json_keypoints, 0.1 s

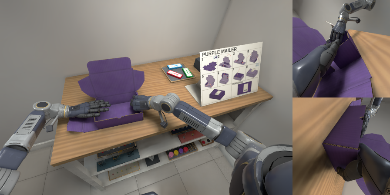R 578 -83 27, 75 -3 -66, 3 100 -2, 5, tips 14 39 122, 21 58 125, 4 59 124, -13 59 121, -28 59 110. L 544 151 3, -5 -54 -84, -7 84 -54, 27, tips 50 -105 75, 27 -141 100, 4 -153 102, -18 -145 98, -40 -124 84. Base. Head -13 46. Camera 108 -17 572, 68 -15 -72, -22 -98 0
{"right": {"points": [487.1, -78.9, 105.5, 577.2, -94.8, 26.9, 577.9, -70.2, 26.6], "thumb": [14.4, 38.9, 122.4], "index": [21.2, 58.0, 124.6], "middle": [3.7, 59.3, 123.7], "ring": [-12.8, 58.7, 121.5], "little": [-27.9, 59.1, 109.6]}, "left": {"points": [549.7, 215.8, 103.7, 542.5, 170.2, -9.5, 545.9, 130.8, 15.9], "thumb": [50.2, -105.1, 75.2], "index": [26.6, -141.0, 100.2], "middle": [4.0, -153.2, 102.4], "ring": [-17.6, -145.2, 97.7], "little": [-40.2, -124.0, 84.1]}, "base": [0.0, 0.0, 0.000], "head": [-0.224, 0.805]}

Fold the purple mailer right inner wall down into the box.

{"right": {"points": [485.9, -75.0, 83.5, 577.8, -92.6, 7.7, 578.7, -72.6, 6.8], "thumb": [16.9, 55.1, 115.7], "index": [20.3, 50.5, 121.3], "middle": [3.9, 57.1, 122.8], "ring": [-11.8, 55.7, 120.5], "little": [-27.7, 59.5, 109.5]}, "left": {"points": [549.7, 214.8, 98.5, 541.8, 170.6, -15.4, 545.3, 129.8, 10.4], "thumb": [54.2, -103.3, 75.9], "index": [26.9, -144.1, 95.7], "middle": [3.9, -153.2, 102.4], "ring": [-17.6, -145.3, 97.8], "little": [-40.2, -122.0, 86.1]}}
